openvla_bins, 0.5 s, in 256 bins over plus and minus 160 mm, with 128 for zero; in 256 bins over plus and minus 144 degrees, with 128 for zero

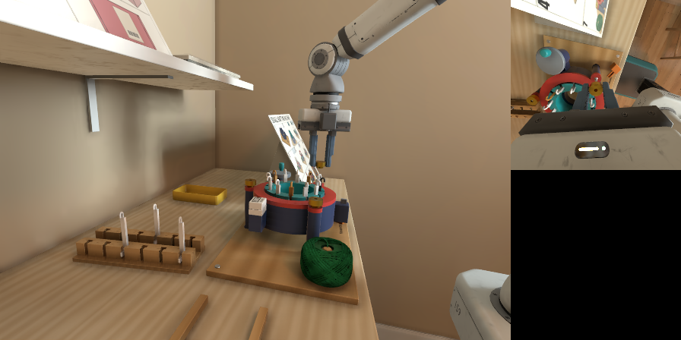R 154 -21 643, -3 98 22, 100 2 3, 25. Base. Camera 1060, 3 -98 -22

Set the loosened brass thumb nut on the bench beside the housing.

157 116 153 127 167 136 1 128 128 128
